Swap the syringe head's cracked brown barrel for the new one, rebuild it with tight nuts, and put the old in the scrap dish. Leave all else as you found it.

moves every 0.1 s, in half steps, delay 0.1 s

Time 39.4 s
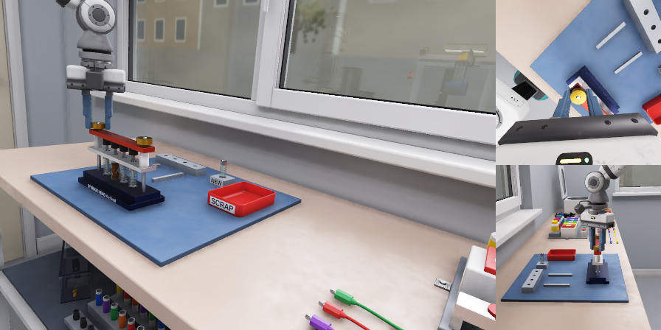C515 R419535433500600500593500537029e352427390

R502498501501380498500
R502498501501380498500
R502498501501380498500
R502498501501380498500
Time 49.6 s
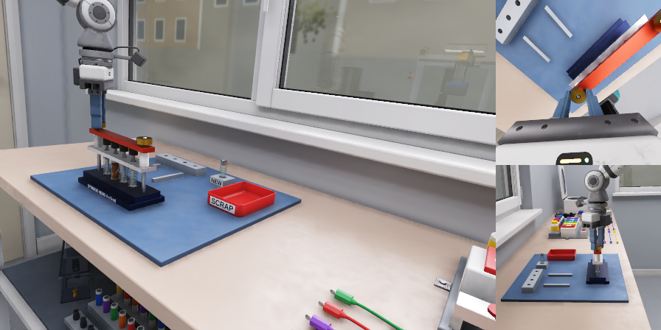C515 R419534433500600500527500404029e352427390

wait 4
R500502500
hold
hold
R500502500500500500510
R500502500500500500507
hold
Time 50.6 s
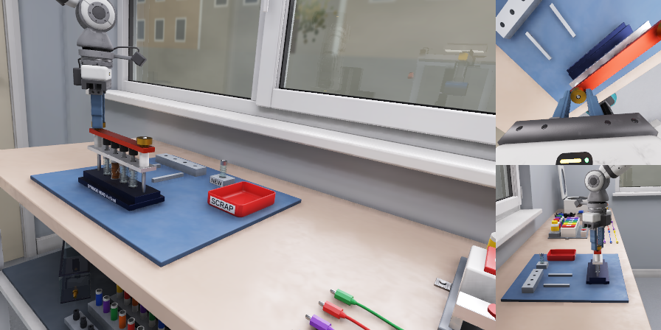C515 R419534433500600500530500405029e352427390

hold
R500500500500526500500
R500500500502568501500
R500500500502604501500
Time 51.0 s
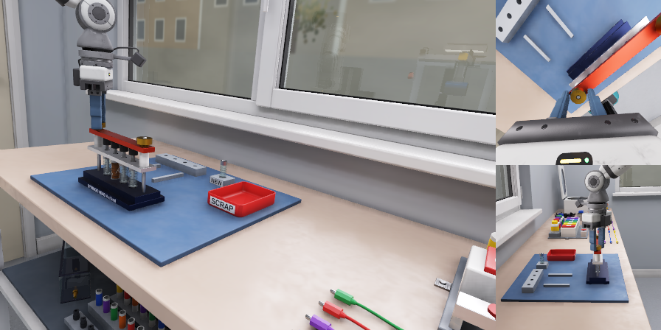C515 R419535433500600500519500402036e352427390

R500500500500616500500
R500498500500618500500
R500500500500620500500
R501500498502620501500
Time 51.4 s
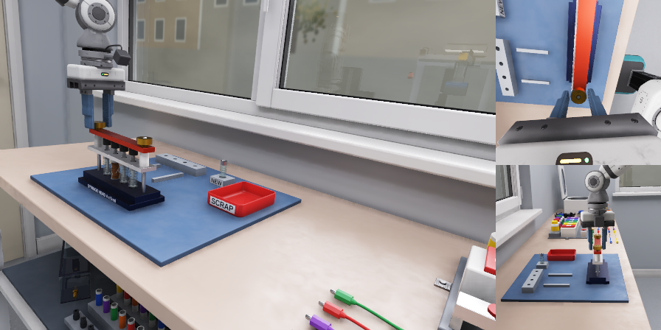C515 R419535433500600500444500417036e352427390

R500500500501620503500
R500500500501618503500
R500500500500618500500
R500500500500618500500
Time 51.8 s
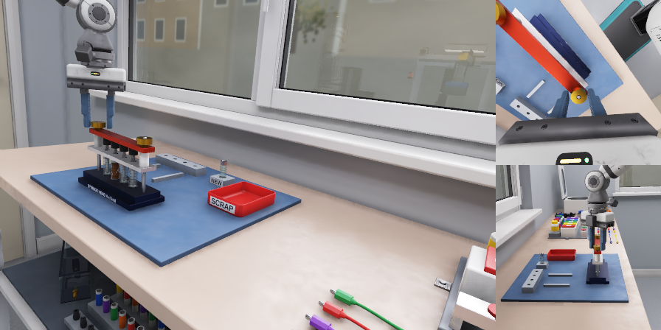C515 R419535433500600500401500485036e352427390

R500498500500620500500
R500500500501620503500
R500500500502620501500
R500500500500618500500
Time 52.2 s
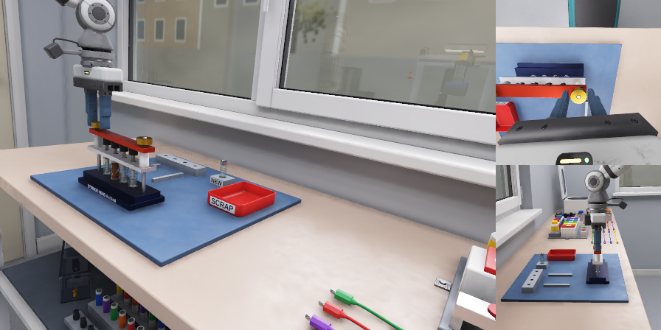C515 R419535433500600500422500562036e352427390

R500498500500618500500
R500500500501620503500
R500500500502620501500
R500500500502618501500
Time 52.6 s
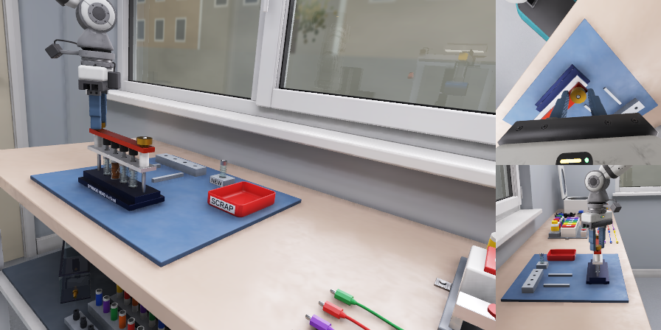C515 R419535433500600500492500600036e352427390

R500498500500618500500
R500500500500620500500
R500500500500620500500
R498500499502618501500
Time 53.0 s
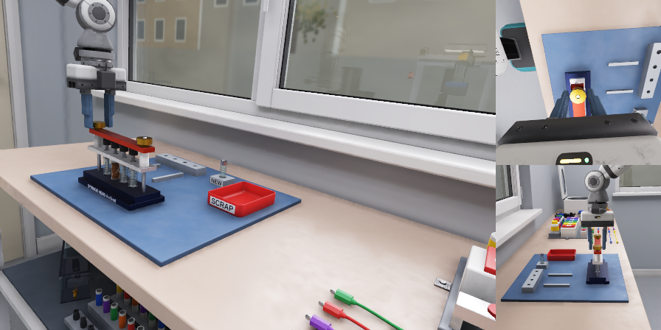C515 R419535433500600500568500574036e352427390

R498500499502618501500
R500500500502620501500
R500500500502620501500
R500500500500620500500
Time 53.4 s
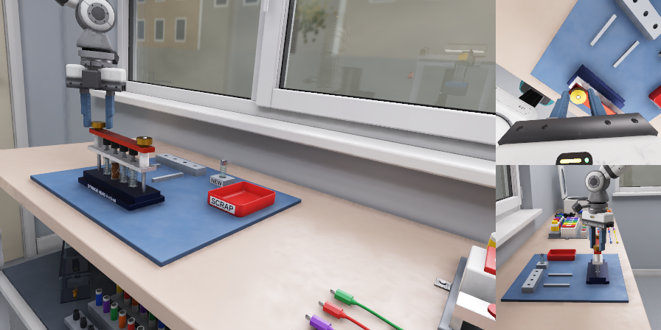C515 R419535433500600500600500501036e352427390

R500500500499618502500
R500500500500594500500
R500498500502550501500
R500498500500516500500
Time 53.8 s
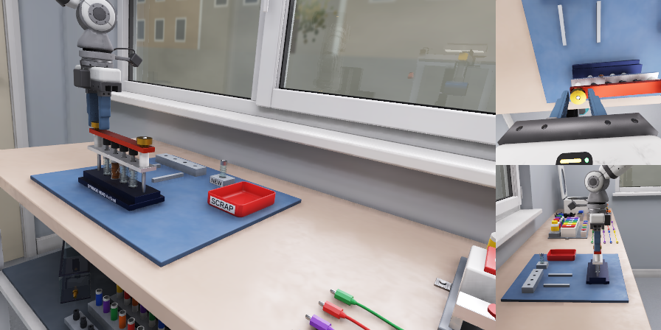C515 R419535433500600500576500435036e352427390

R500500500500502500500
R502502501500500500464
hold
R500498500
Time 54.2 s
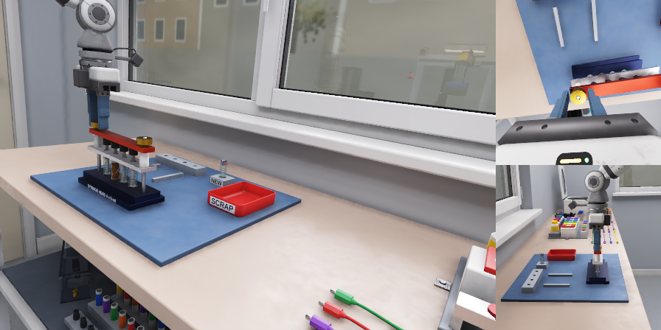C515 R419535433500600500574500433033e352427390

hold
hold
hold
R500498500500474500500
R500498500498432499500
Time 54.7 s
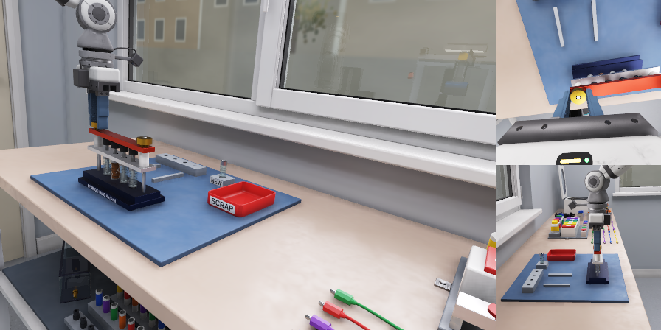C515 R419535433500600500575500434029e352427390

R501498498498396499500
R501498498499384497500
R501498498501380498500
R501498498499380497500
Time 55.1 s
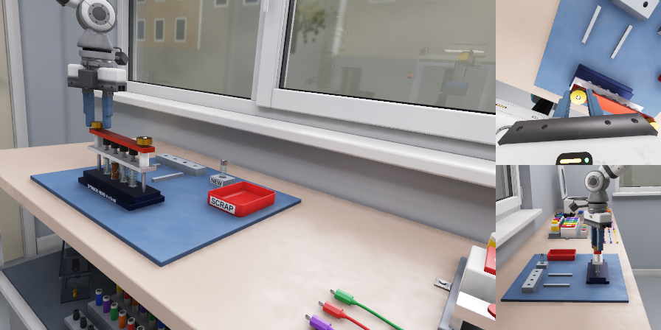C515 R419535433500600500600500496029e352427390

R501498498499380497500
R501498498499382497500
R501498498501382498500
R503498499501380498500
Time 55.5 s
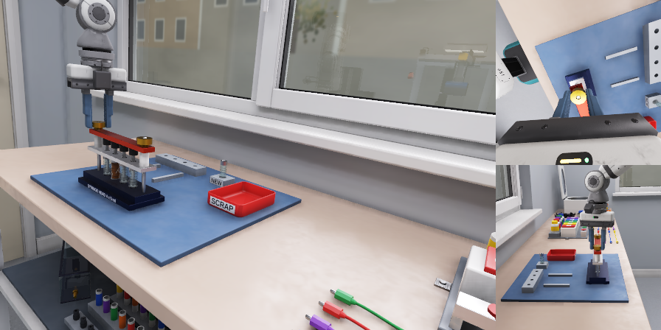C515 R419535433500600500571500571029e352427390

R503498499499380497500
R503498499499380497500
R503498499501380498500
R503498499501382498500
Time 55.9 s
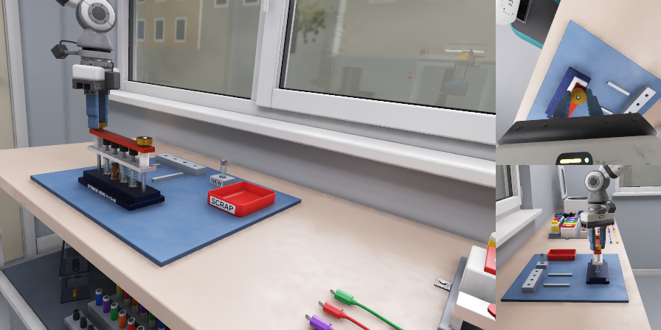C515 R419535433500600500496500600029e352427390

R502498501501382498500
R502498501501380498500
R502498501501380498500
R502498501501380498500
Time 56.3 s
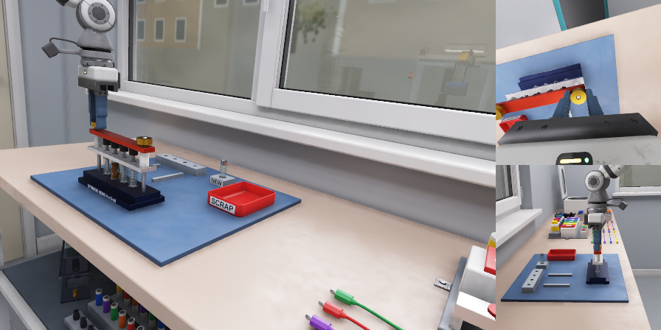C515 R419535433499600500424500565029e352427390

R502498501501382498500
R502498501501382498500
R502498501501380498500
R502498501501380498500
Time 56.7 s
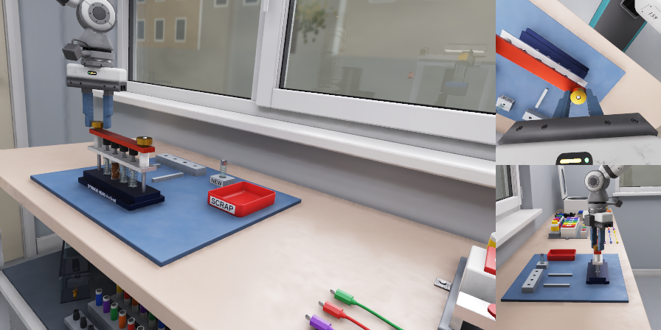C515 R419534433499600500401499490029e352427390

R502498501501380498500
R500498500501382498500
R500498500501380498500
R500496500501380498500
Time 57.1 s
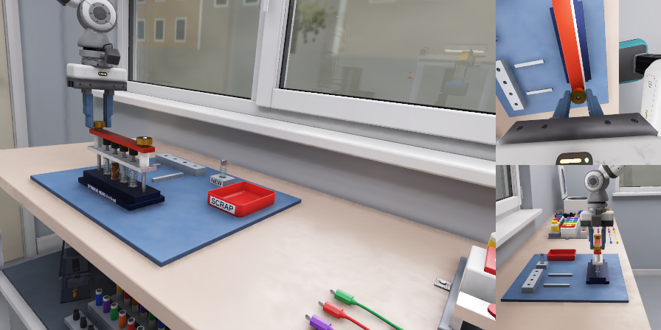C515 R419534433499600499440499420029e352427390

R500496500501380498500
R500494500501382498500
R500494500501406498500
R500494500501448498500
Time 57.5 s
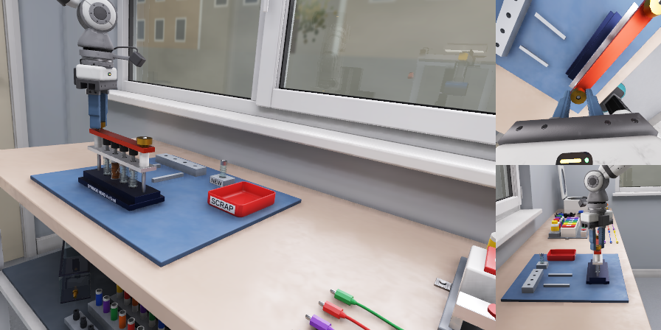C515 R419534433499600499517499401029e352427390

hold
hold
hold
R500500500500500500500
hold
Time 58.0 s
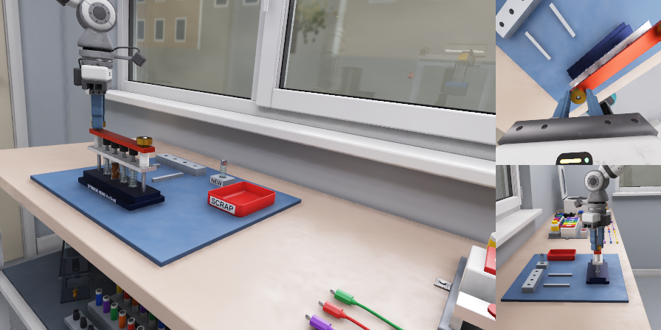C515 R419534433500600499530499405029e352427390

hold
hold
R500500500500500500510
R500500500500500500507
hold
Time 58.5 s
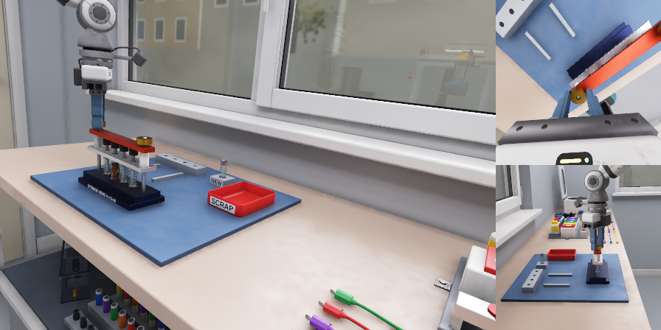C515 R419534433500600499530499405035e352427390

hold
R498498499500518500500
R500496500503560499500
R500496500503598499500
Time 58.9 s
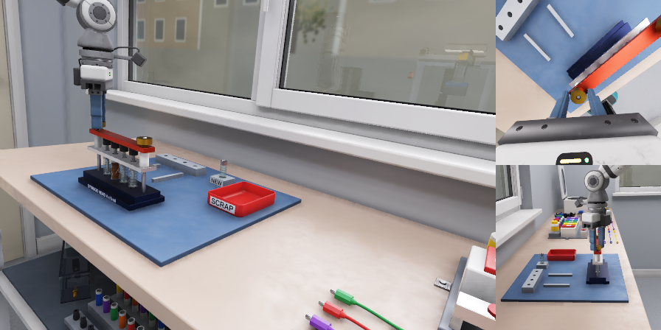C515 R419534433500600499522499402036e352427390

R500498500502616501500
R500500500499618502500
R500500500499618502500
R500500500500620500500
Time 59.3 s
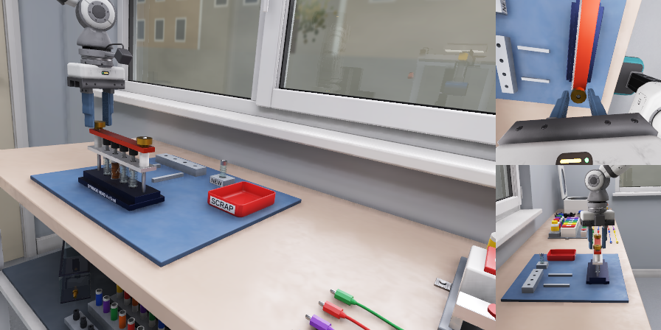C515 R419534433500600500447500415036e352427390

R500500500502620501500
R500500500502620501500
R500500500500618500500
R500500500500618500500
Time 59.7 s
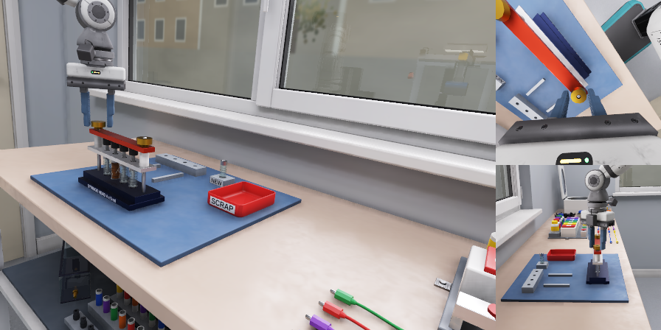C515 R419534433500600500402500482036e352427390

R500500500500618500500
R500500500502620501500
R500500500501620503500
R500500500501620503500
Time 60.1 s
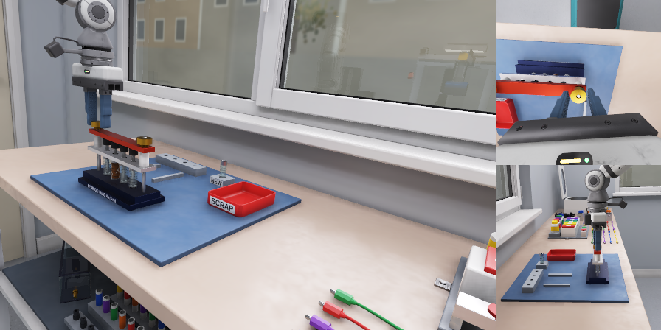C515 R419534433500600500419500559036e352427390

R500500500502618501500
R500500500500618500500
R498500499500618500500
R500500500500620500500
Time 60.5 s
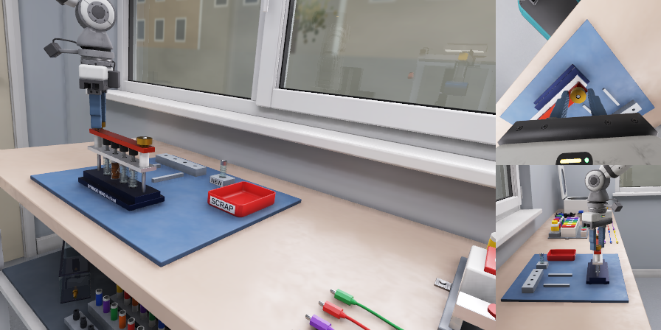C515 R419534433500600500488500599036e352427390

R500500500502620501500
R500498500502620501500
R500500500502618501500
R500500500500618500500
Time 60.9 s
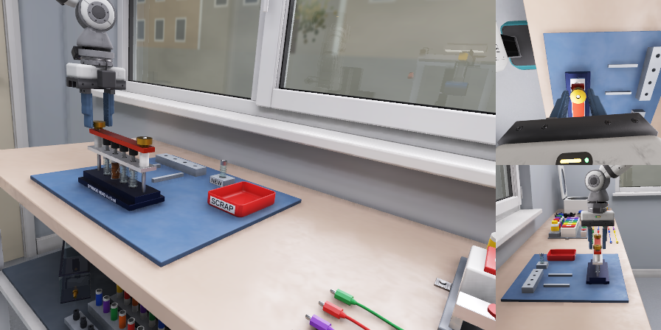C515 R419534433500600500565500576036e352427390

R500500500502618501500
R500500500502620501500
R500500500502620501500
R500500500499620502500
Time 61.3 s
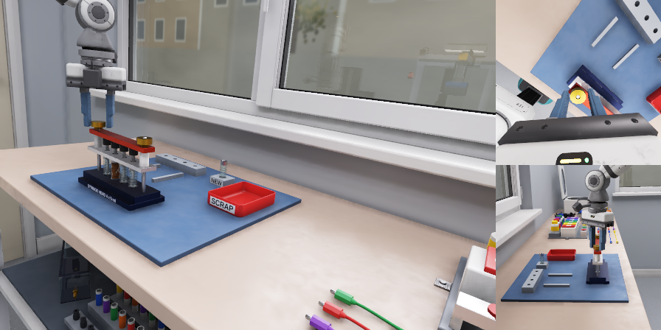C515 R419534433500600500600500505036e352427390

R500500500499618502500
R500500500500602500500
R500500500500560500500
hold
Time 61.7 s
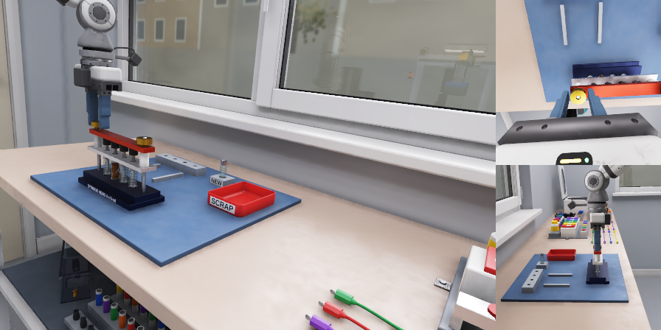C515 R419534433500600500577500436036e352427390

R500500500500502500500
R500500500500500500464
hold
hold
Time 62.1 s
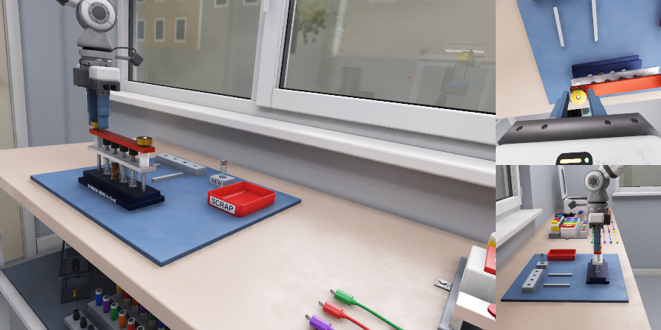C515 R419534433500600500575500433036e352427390

hold
hold
hold
R500498500501482498500
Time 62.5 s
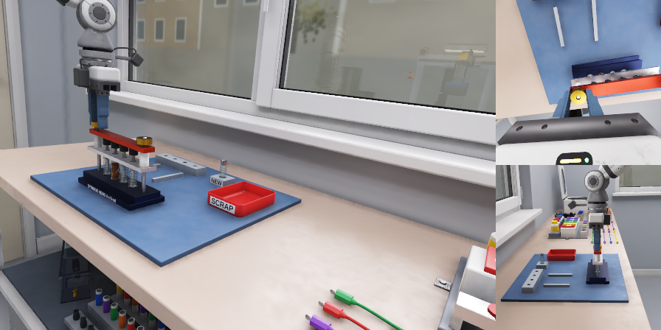C515 R419534433500600500575500433029e352427390

R500498500501440498500
R501498498500402500500
R501498498500384500500
R501498498499382497500
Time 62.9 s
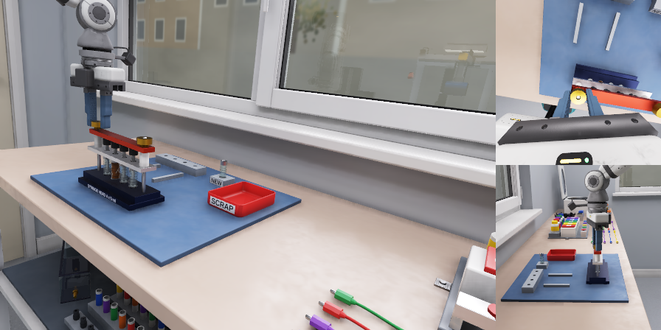C515 R419534433500600500596500473029e352427390

R501498498499382497500
R501498498499382497500
R501498498499380497500
R503498499499380497500
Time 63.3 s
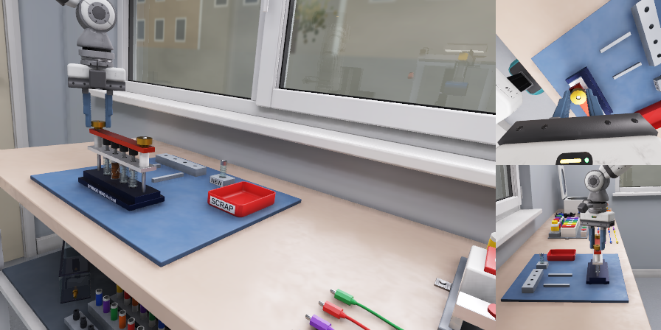C515 R419534433500600500586500551029e352427390

R503498499499380497500
R503498499501380498500
R503498499501380498500
R503498499501382498500
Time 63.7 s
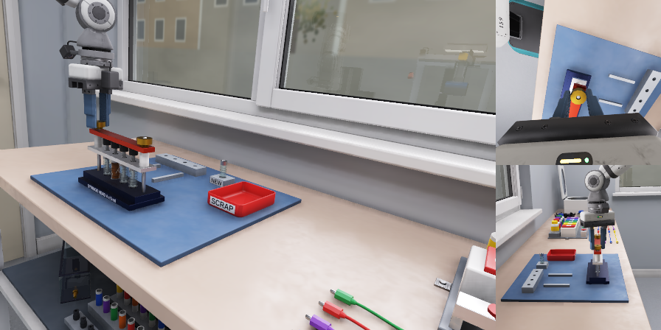C515 R419534433499600500520500598029e352427390

R503498499501382498500
R502498501501380498500
R502498501501380498500
R502498501501380498500
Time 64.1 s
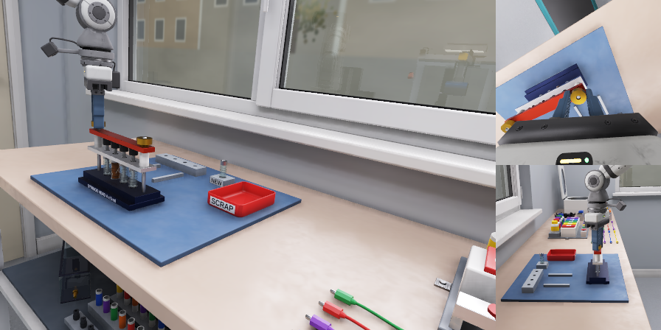C515 R419534433499600500442500582029e352427390

R502498501501382498500
R502498501501382498500
R502498501501380498500
R501498503501380498500
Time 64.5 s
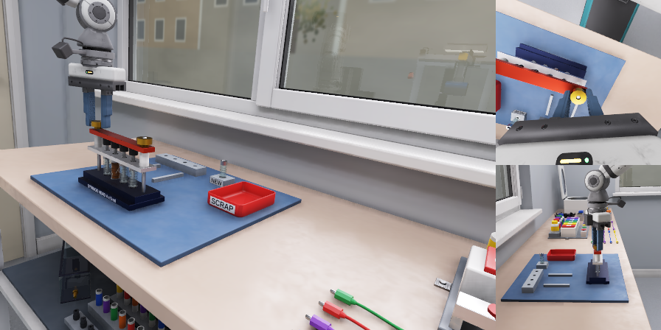C515 R419534433499600500401499514029e352427390

R501498503501380498500
R501498503501382498500
R501498503501382498500
R499498502501380498500
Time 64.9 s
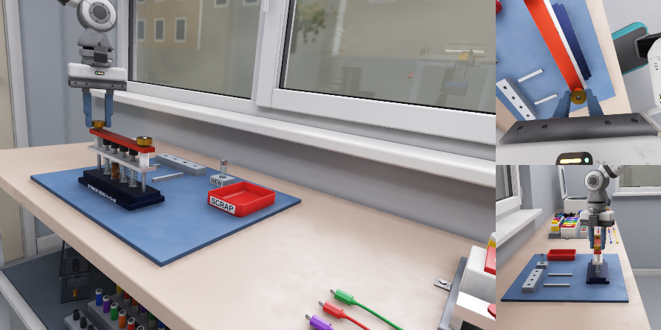C515 R419534433499600499422499437029e352427390

R499496502501380498500
R499496502501380498500
R499494502501380498500
R500494500501398498500
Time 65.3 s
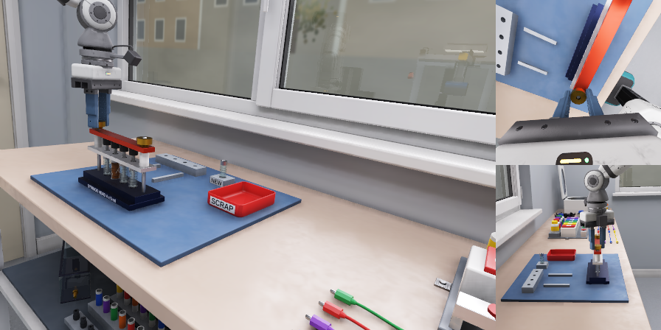C515 R419534433500600499493499400029e352427390

R500494500503440499500
hold
hold
hold
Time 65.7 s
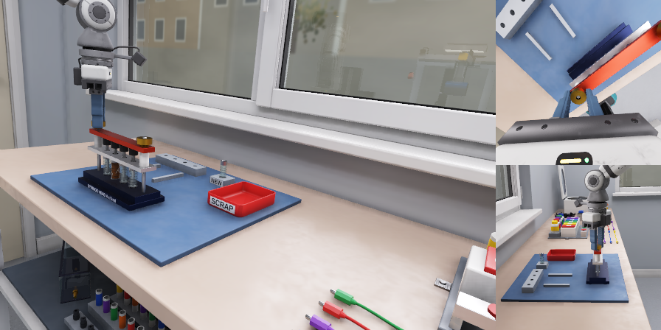C515 R419534433500600500530500404029e352427390

R500500500500500500500
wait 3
R500500500500500500510
R500500500500500500507
hold
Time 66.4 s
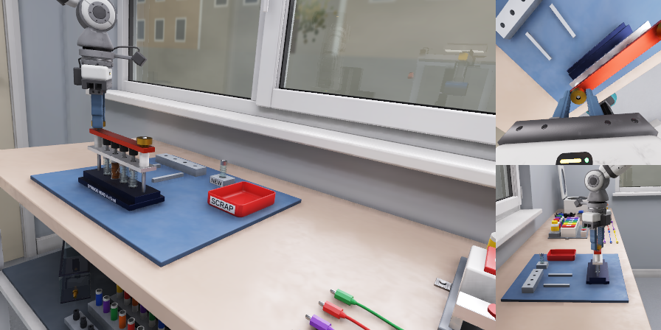C515 R419534433500600500530500404029e352427390

hold
R498498499500510500500
R498496499500548500500
R500496500502588501500
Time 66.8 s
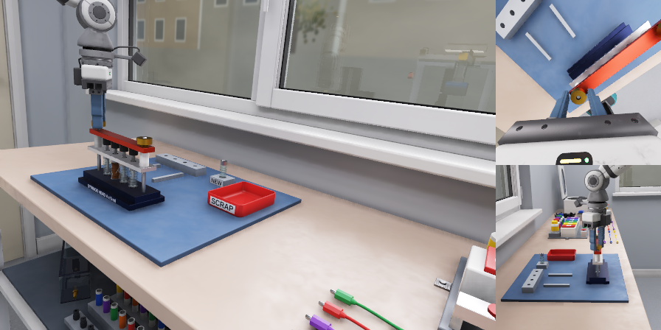C515 R419534433500600500528500404036e352427390

R500498500502610501500
R500500500500614500500
R500500500500614500500
R500500500500614500500
